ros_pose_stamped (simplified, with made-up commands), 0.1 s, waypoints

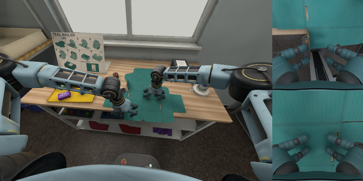R 497 -73 -1, 0 0 -100, 0 -100 0, 39, tips 19 -28 112, 19 28 112, -19 28 112, -19 -28 112. L 342 79 47, 0 -20 -98, 1 -98 20, 39, tips 19 28 112, 19 -27 112, -19 -28 112, -19 27 112. Base. Head 6 50. Camera 127 9 521, 63 6 -77, 10 -100 0
right_pose: {position: {x: 0.4974, y: -0.0728, z: -0.0013}, orientation: {x: 1.000, y: -0.002, z: 0.000, w: 0.001}}
right_gripper: {position: 0.0391}
right_thumb: {thumb_x: 0.0186, thumb_y: -0.0275, thumb_z: 0.1117}
right_index: {index_x: 0.0186, index_y: 0.0277, index_z: 0.1120}
right_middle: {middle_x: -0.0186, middle_y: 0.0278, middle_z: 0.1120}
right_ring: {ring_x: -0.0186, ring_y: -0.0276, ring_z: 0.1118}
left_pose: {position: {x: 0.3418, y: 0.0791, z: 0.0474}, orientation: {x: 0.995, y: 0.004, z: 0.001, w: 0.103}}
left_gripper: {position: 0.0391}
left_thumb: {thumb_x: 0.0185, thumb_y: 0.0279, thumb_z: 0.1121}
left_index: {index_x: 0.0186, index_y: -0.0274, index_z: 0.1116}
left_middle: {middle_x: -0.0186, middle_y: -0.0276, middle_z: 0.1119}
left_ring: {ring_x: -0.0186, ring_y: 0.0274, ring_z: 0.1118}
base: {forward: 0.0000, left: 0.0000, turn_left: 0.000}
head: {pan: 0.098, tilt: 0.880}

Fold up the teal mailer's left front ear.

right_pose: {position: {x: 0.4968, y: -0.0738, z: -0.0113}, orientation: {x: 1.000, y: -0.002, z: -0.001, w: -0.001}}
right_gripper: {position: 0.0410}
right_thumb: {thumb_x: 0.0186, thumb_y: -0.0303, thumb_z: 0.1136}
right_index: {index_x: 0.0186, index_y: 0.0303, index_z: 0.1130}
right_middle: {middle_x: -0.0186, middle_y: 0.0315, middle_z: 0.1145}
right_ring: {ring_x: -0.0186, ring_y: -0.0307, ring_z: 0.1145}
left_pose: {position: {x: 0.3423, y: 0.0324, z: 0.0281}, orientation: {x: 0.994, y: 0.004, z: 0.000, w: 0.105}}
left_gripper: {position: 0.0390}
left_thumb: {thumb_x: 0.0185, thumb_y: 0.0284, thumb_z: 0.1124}
left_index: {index_x: 0.0186, index_y: -0.0272, index_z: 0.1116}
left_middle: {middle_x: -0.0186, middle_y: -0.0280, middle_z: 0.1120}
left_ring: {ring_x: -0.0186, ring_y: 0.0272, ring_z: 0.1122}
base: {forward: 0.0003, left: 0.0008, turn_left: 0.000}
head: {pan: 0.096, tilt: 0.873}
